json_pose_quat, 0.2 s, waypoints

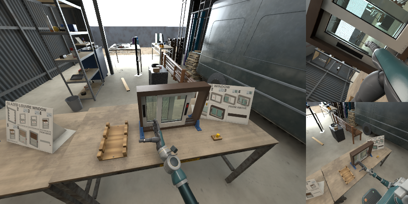R 541 -26 142, 47 86 21, 88 -48 1, 96, tips 16 -27 117, 27 143 96, 4 153 102, -17 145 98, -39 123 85. Base. Head -8 35. Camera 139 -14 630, 81 -11 -57, -14 -99 0
{"arm": {"position": [0.541, -0.026, 0.142], "rotation": [0.394, -0.539, -0.322, -0.671], "gripper": 0.096, "thumb": [0.016, -0.027, 0.117], "index": [0.027, 0.143, 0.096], "middle": [0.004, 0.153, 0.102], "ring": [-0.017, 0.145, 0.098], "little": [-0.039, 0.123, 0.085]}, "base": [0.000, 0.000, 0.000], "head": [-0.141, 0.610]}

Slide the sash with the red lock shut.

{"arm": {"position": [0.564, -0.028, 0.142], "rotation": [0.394, -0.541, -0.322, -0.670], "gripper": 0.095, "thumb": [0.016, -0.028, 0.116], "ring": [-0.017, 0.144, 0.098], "little": [-0.038, 0.122, 0.086]}, "head": [-0.140, 0.611]}
